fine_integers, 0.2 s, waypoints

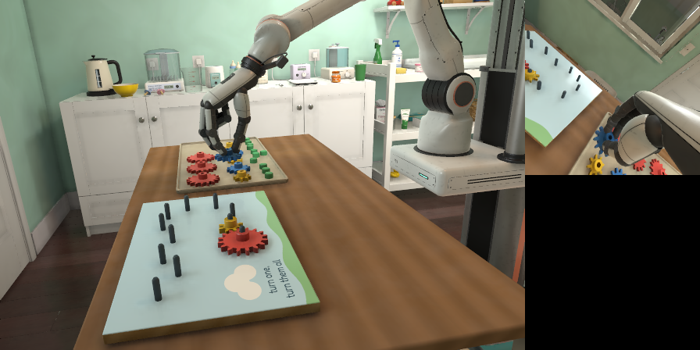R 739 117 107, 0 -1 -100, 99 10 0, 13, tips 22 49 177, 34 83 178, 9 83 178, -14 61 79, -31 59 72. Base. Camera 813 1089 348, -15 -94 -31, -98 18 -5
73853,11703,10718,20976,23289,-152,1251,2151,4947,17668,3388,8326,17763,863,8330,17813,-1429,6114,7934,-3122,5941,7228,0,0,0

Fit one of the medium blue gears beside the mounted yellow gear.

74291,16994,10672,20506,23771,-56,49,2178,6388,17251,3264,7736,17545,888,7571,17489,-1450,6158,7896,-3063,5936,7233,-1,2,-1
